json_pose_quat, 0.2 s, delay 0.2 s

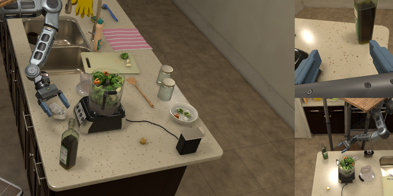R 262 -558 172, -30 -86 -40, -94 33 0, 94. Camera -888 -1219 1355, 77 17 -61, 37 -91 21
{"arm": {"position": [0.262, -0.558, 0.172], "rotation": [0.445, 0.484, -0.684, 0.316], "gripper": 0.094}}

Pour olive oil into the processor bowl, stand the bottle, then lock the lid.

{"arm": {"position": [0.181, -0.599, 0.151], "rotation": [0.464, 0.487, -0.657, 0.342]}}
